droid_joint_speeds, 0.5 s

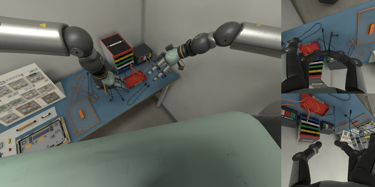R joints 109 73 -114 125 -35 8 -7, 517 -171 339, 35 65 -68, -88 47 0, 34, tips 0 -27 144, 23 102 129, 0 25 146, -23 100 132. L joints 110 29 -110 125 -70 1 98, 444 95 273, 13 -3 -99, -5 100 -4, 0, tips 0 9 130, 23 -81 144, 0 -5 131, -23 -78 145. Torso joints 888. Base. Camera 119 -14 756, 47 -9 -88, -19 -98 0

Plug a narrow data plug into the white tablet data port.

[-0.05, -0.02, 0.00, -0.02, 0.03, 0.00, 0.19, 0.73, 0.000, 0.000, 0.000, 0.000, 0.000, 0.000, 0.000, 0.000, 0.000, 0.000, 0.000, 0.000, 0.25, -0.16, -0.13, -0.44, 0.11, 0.31, -0.53, 1.00, 0.000, 0.000, 0.000, 0.000, 0.003, 0.001, 0.000, 0.000, 0.000, 0.000, 0.000, 0.000, 0.002, 0.000, 0.000, 0.000]
